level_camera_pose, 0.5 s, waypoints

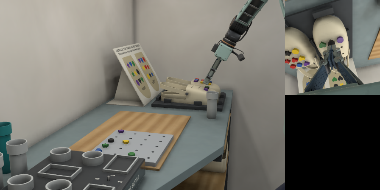R 295 279 1580, -44 89 13, -28 0 -96, 0. Base. Camera 401, 0 21 98, 100 0 0
R574570645456589513472500404000 B500500500

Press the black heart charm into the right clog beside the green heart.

R573576645456589513472500404000
